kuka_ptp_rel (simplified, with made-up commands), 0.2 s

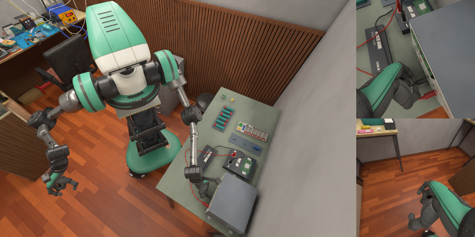R joints -20 64 36 133 43 -102 127, 400 -446 134, 46 17 -87, -13 -96 -26, 37, tips 15 11 114, 15 83 114, 6 44 74, -10 40 66, -22 39 59. L joints 63 7 -40 61 19 -98 162, 670 124 29, 59 -25 -77, 44 -69 57, 0, tips 17 -36 106, 19 -55 108, 7 -43 72, -10 -41 64, -21 -39 58. Torso joints 222. Base. Camera 758 -49 945, -51 23 -83, 43 90 -2

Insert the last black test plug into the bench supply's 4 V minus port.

R: PTP_REL {A1 0.04, A2 0.06, A3 -0.06, A4 -0.02, A5 0.02, A6 0.00, A7 0.05}
L: PTP_REL {A1 0.23, A2 -0.18, A3 0.02, A4 -0.31, A5 -0.01, A6 0.00, A7 -0.05}
